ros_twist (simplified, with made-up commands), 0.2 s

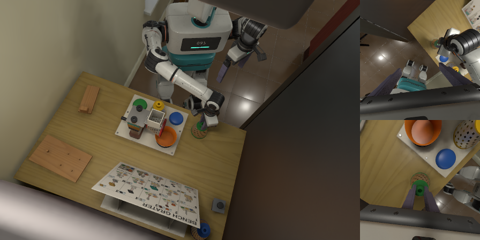R 532 -34 89, 1 1 -100, -100 -3 -1, 26. L 400 60 359, 0 0 -100, 50 -87 0, 128. Base. Camera 944 -368 1171, -38 18 -91, 17 98 13

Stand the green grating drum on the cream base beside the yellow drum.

right_twist: {linear: {x: -0.009, y: -0.016, z: 0.045}, angular: {x: 0.00, y: 0.00, z: 0.00}}
right_gripper: {position: 0.016}
left_twist: {linear: {x: 0.000, y: 0.000, z: 0.000}, angular: {x: 0.00, y: 0.00, z: 0.00}}
left_gripper: {position: 0.128}
cmd_vel: {linear: {x: 0.000, y: 0.000}, angular: {z: 0.00}}
